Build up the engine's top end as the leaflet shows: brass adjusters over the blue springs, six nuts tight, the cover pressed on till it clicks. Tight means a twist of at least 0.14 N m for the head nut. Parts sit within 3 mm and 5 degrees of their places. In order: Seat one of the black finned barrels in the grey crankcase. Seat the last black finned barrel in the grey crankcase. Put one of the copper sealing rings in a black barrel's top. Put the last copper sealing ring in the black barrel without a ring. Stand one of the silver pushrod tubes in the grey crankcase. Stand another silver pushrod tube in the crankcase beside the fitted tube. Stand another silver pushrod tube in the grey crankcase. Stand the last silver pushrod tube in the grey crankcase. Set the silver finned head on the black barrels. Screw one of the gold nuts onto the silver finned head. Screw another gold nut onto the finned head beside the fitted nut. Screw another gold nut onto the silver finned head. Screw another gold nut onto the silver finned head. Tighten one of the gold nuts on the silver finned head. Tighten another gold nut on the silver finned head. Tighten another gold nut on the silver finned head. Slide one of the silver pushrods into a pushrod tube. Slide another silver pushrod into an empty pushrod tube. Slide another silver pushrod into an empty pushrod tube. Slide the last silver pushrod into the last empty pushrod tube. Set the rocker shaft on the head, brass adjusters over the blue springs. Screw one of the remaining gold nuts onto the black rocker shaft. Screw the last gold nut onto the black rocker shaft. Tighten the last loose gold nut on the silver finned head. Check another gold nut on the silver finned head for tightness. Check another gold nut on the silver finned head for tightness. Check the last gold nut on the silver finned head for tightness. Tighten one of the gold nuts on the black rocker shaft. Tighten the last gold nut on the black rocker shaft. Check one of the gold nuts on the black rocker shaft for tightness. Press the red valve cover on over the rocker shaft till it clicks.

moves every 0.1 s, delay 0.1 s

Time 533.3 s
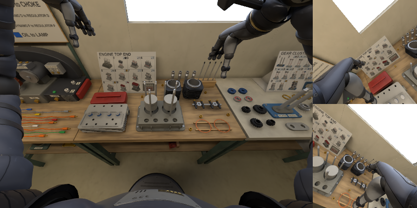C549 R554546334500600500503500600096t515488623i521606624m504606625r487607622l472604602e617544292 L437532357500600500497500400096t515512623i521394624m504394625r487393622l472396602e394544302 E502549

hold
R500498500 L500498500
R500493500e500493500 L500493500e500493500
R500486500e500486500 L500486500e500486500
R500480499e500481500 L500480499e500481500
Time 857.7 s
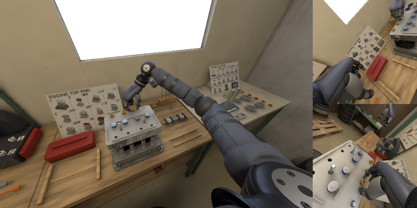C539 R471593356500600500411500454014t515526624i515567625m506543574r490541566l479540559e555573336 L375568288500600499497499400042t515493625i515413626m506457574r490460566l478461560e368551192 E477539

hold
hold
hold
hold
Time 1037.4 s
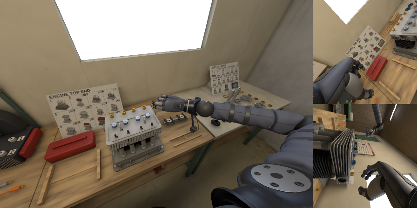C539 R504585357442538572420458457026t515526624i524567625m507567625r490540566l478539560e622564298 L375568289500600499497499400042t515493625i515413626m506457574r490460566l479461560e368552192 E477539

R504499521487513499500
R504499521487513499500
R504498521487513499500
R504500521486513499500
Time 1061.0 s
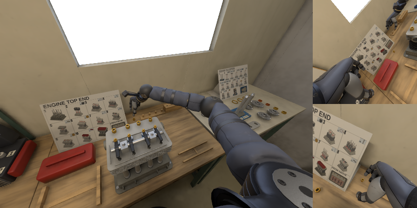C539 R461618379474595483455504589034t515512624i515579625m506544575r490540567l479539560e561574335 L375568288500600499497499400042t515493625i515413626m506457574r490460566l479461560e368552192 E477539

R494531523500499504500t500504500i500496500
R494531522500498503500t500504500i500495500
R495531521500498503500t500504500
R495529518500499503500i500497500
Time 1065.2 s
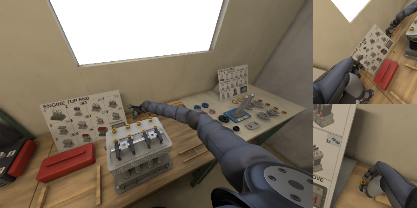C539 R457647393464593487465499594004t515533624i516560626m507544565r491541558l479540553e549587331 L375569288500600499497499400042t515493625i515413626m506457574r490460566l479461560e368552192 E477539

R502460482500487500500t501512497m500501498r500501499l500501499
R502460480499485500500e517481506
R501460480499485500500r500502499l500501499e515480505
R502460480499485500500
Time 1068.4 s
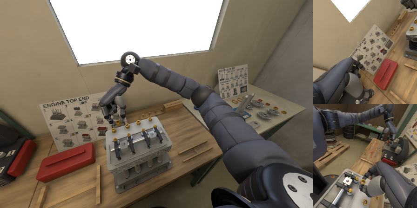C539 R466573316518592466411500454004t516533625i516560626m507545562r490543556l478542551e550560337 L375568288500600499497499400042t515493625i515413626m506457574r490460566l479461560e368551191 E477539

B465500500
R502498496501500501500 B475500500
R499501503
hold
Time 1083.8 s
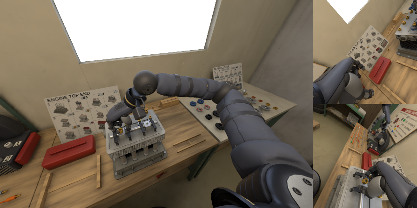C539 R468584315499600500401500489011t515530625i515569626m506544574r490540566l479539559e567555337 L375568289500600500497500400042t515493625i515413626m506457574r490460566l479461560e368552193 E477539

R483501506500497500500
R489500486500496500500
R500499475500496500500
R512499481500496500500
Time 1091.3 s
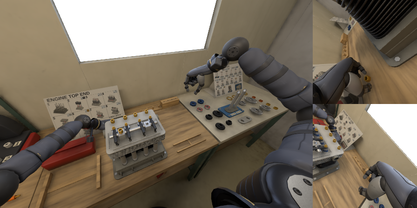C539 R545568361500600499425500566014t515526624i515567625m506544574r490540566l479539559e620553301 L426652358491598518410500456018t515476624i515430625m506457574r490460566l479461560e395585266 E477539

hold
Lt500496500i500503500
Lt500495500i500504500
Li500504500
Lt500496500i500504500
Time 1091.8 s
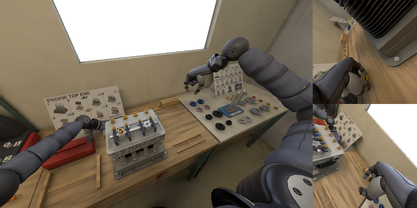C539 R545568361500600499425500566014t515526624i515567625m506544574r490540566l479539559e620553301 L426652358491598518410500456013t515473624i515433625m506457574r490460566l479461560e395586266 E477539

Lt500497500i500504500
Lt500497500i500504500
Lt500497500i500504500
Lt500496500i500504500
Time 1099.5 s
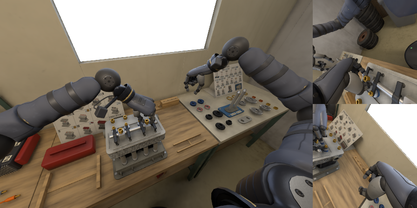C539 R545567361500600499425500566014t515526624i515567625m506544574r490540566l479539559e620553301 L492584326505598520402501519008t516470624i516438625m507455563r490457556l478459551e403554280 E477539

L500499501494500502500
L500499502489500503500
L501499503487500503500t500499500
L501500502487499503500e516494509
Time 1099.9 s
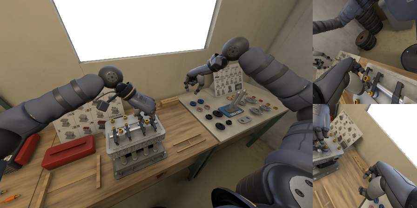C539 R545567361500600499425500566014t515526624i515567625m506544574r490540566l479539559e620553301 L491584326502599510402500519008t516470624i516438625m507455563r490457556l478459551e406554282 E477539

L504500494492498502500
L507500489497498501500
L507500502500498500500
L505499518500497500500t501495499
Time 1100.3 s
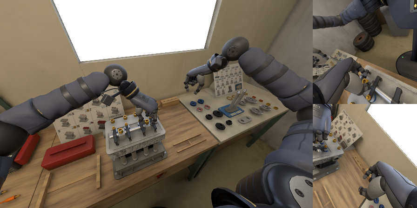C539 R545567361500600499425500566014t515526624i515567625m506544574r490540566l479539559e620553301 L493584324499600500401499517011t516473625i516438625m507455563r490457556l478459551e410552284 E477539

L495500520500497500500
L486500510500497500500t497492498
L485500490500497500500t498496499i500499500m500500501r500500501l500500501
L492499476501497500500t499501500i500498500m500502504r500500503l500501503e480498489
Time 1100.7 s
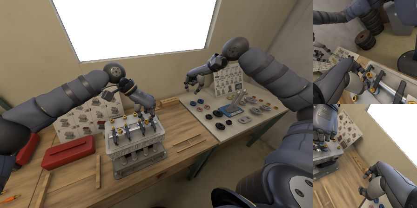C539 R545568361500600499425500566014t515526624i515567625m506544574r490540566l479539559e619553301 L490584329499600499401499513006t517468623i516438625m507455563r490457556l478459551e410552284 E477539

L506500478500497500500m500503504r500501504e490496494
L515500491500497500500i501506499m500502503r500500503l500500503
L515500511500498500500t500501501i500502500m500500502r500500502l500500502
L507500525500497500500t499501501m499498505r500500502
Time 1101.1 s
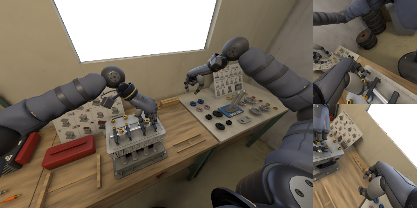C539 R545567361500600499425500566014t515526624i515567625m506544574r490540566l479539559e620553302 L493584324499600500400499508007t516469624i516436625m507458567r490458560l478459555e407552283 E477539

L493500521500497500500r500500502l500500502
L483501508500497499500t491494499i499500500r500500502
L486500489t497497499m500500502r500500502
L495499476501497500500t500499500m500500502l501500501e480497488
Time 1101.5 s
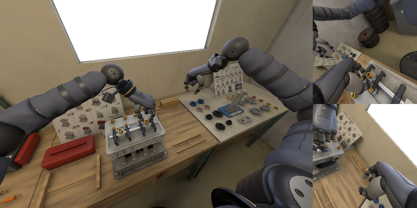C539 R545568361500600499425500566014t515526624i515567625m506544574r490540566l479539559e620553301 L489584329500600499400500504009t514470625i515436626m506456572r490458563l478459557e408552283 E477539

L508499479r500501501
L516500492500497500500t501501500r500501501
L514501512500497500500r500501501l500501501
L504501525500497500500m500500501r500501501
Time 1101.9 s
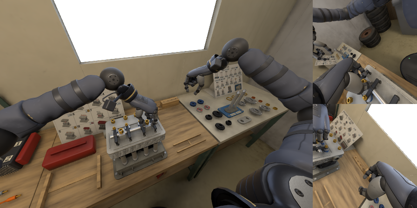C539 R545568361500600499425500566014t515526624i515567625m506544574r490540566l479539559e620553302 L494585324500600500400500500009t515471625i515436626m506456573r490459564l478459558e406552282 E477539

L491500520500497500500r500501501
L483500506500497500500t494493499r500500501l501500501
L487500487500497500500t498497499r500500501
L497499475t500499500l501501501e483496489
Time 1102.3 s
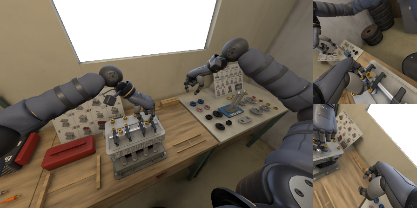C539 R545568361500600499425500566014t515526624i515567625m506544574r490540566l479539559e620553301 L489585328499600500400499495009t515470624i515436626m506457574r490460565l479460559e406552282 E477539

L510499480500498500500
L517499495500497500500
L513500514500497500500
L502501525500497500500
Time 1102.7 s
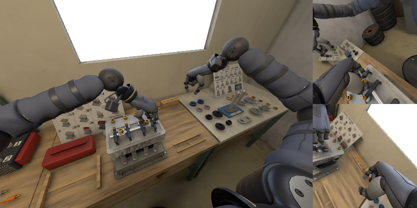C539 R545568361500600499425500566014t515526624i515567625m506544574r490540566l479539559e620553302 L494584324500600500400500491009t516471625i515436626m506456574r490460566l479461560e405550281 E477539

L488501519500497500500
L482501506500497500500t492493499
L488500487500497500500
L500499475t500499500e485496490
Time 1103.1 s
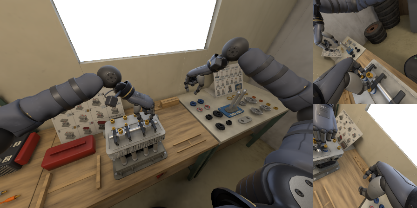C539 R545568361500600499425500566014t515526624i515567625m506544574r490540566l479539559e620553301 L489584328499600500401499487009t515470625i515436626m506456574r490460566l479461560e405550281 E477539

L512499480500498500500t501501500e498492498
L517500496500497500500
L511500515500497500500
L500501525500497500500
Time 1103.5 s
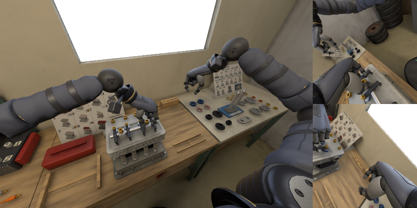C539 R545567361500600499425500566014t515526624i515567625m506544574r490540566l479539559e620553302 L494584324500600500401500483010t516471625i515436626m506456574r490460566l479461560e403548281 E477539

L487500518500497500500t496498499
L482500504500498500500t493493498
L489500485500498500500
L501500475500497500500t500499500
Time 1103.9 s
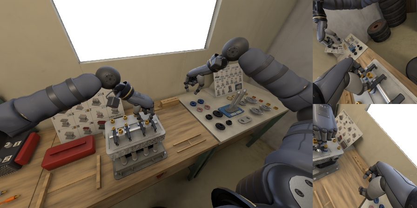C539 R545568361500600499425500566014t515526624i515567625m506544574r490540566l479539559e620553301 L489584328499600499402499479009t514471624i515436626m506456574r490460566l479461560e403549280 E477539

L513500482500497500500
L518500497500497500500i501506499e510493506
L510500515500498500500e513495508
L498500525500497500500i500500499
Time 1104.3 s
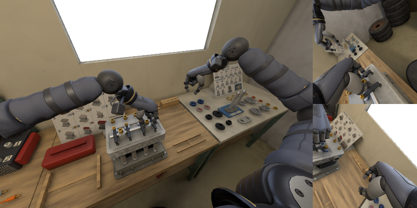C539 R545568361500600499425500566014t515526624i515567625m506544574r490540566l479539559e620553302 L494584324499600500403499475009t515471624i515436626m506456574r490460566l479461560e403548280 E477539

L486500517500497500500
L481500503500497500500t493494499i500499500
L490500485500497500500
L503499475501497500500t500499500
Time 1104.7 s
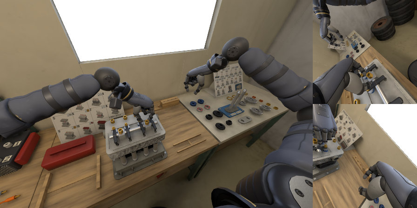C539 R545568361500600499425500566014t515526624i515567625m506544574r490540566l479539559e620553301 L489584328499600499405499470009t515471624i515436625m506456574r490460566l479461560e402548279 E477539

L515500483500498500500
L518500499500498500500i501506499e511495507
L509500516500497500500e511496507
L496500524500497500500i500501500e506500504
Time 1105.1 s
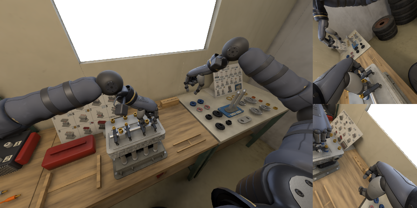C539 R545567361500600499425500566014t515526624i515567625m506544574r490540566l479539559e620553302 L494584325499600500406499467010t515471625i515436625m506456574r490460566l479461560e402546279 E477539

L484500516500497500500e495502497
L481501502t493494498e487500491
L492501485500498500500e486498490
L504499475500497500500t500499500
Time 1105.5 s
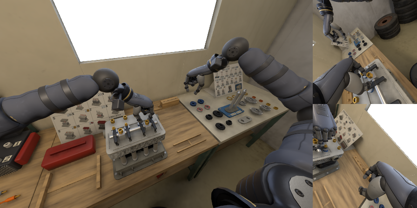C539 R545568361500600499425501566014t515526624i515567625m506544574r490540566l479539559e620553301 L489584328499600499407499463009t515470624i515436625m506456574r490460566l479461560e401546278 E477539

L507499479500498500500
Li501506499
Lt500501500
hold
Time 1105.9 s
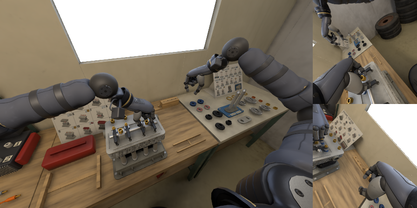C539 R545568361500600499425500566014t515526624i515567625m506544574r490540566l479539559e620553302 L490584322499600500408499460009t515470624i516436625m506456574r490460566l479461560e398545277 E477539

hold
Li499500500
L501499499
L501499499
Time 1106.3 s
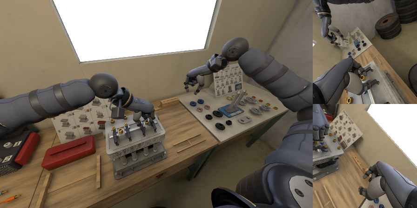C539 R545568361500600499425500566014t515526624i515567625m506544574r490540566l479539559e620553301 L490584322500600500408499461009t515471624i515436625m506456574r490460566l479461560e398545276 E477539

hold
hold
hold
L509500504500499500500
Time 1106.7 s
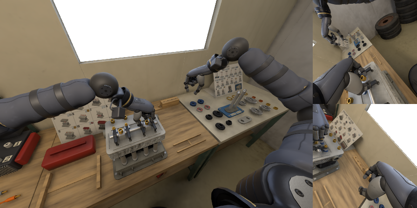C539 R545568361500600499425500566014t515526624i515567625m506544574r490540566l479539559e620553301 L491584322500600500408499461010t515471624i515436625m506456574r490460566l479461560e399545276 E477539

L516500509500498500500
L508500518500497500500
L494500523500497500500
L483500514501497500500t497497500
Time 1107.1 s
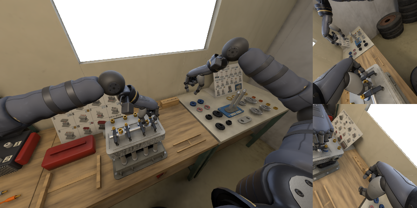C539 R545568361500600499425500566014t515526624i515567625m506544574r490540566l479539559e620553301 L494584327499600499409499458013t521474625i515436625m506456574r490460566l479461560e403545280 E477539

L480501501501497500500t492493499e485497489
L492501485500497500500
L507499477500497500500t499499500
L518499485500498500500t501500500
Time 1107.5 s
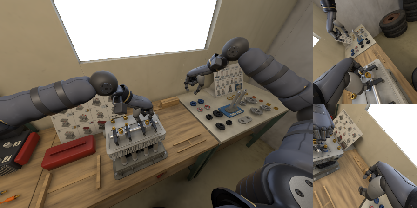C539 R545568361500600499425501566014t515526624i515567625m506544574r490540566l479539559e620553301 L490584325500600500412500453011t514470624i514432626m506456574r490460566l479461560e399543276 E477539

L519500501500498500500i501505499
L506500517500497500500
L491501523500497500500
L481500513500497500500
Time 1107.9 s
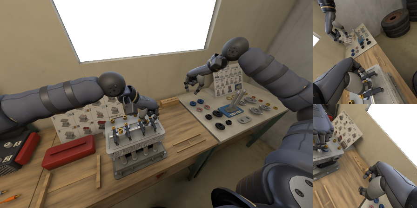C539 R545568361500600499425500566014t515526624i515567625m506544574r490540566l479539559e620553302 L494584327500600499413499450011t522473625i515436625m506456574r490460566l479461560e402542279 E477539

L479501500501497500500
L493501485500497500500t494495499
L509500478500497500500t499499500e497490496
L519499487500498500500
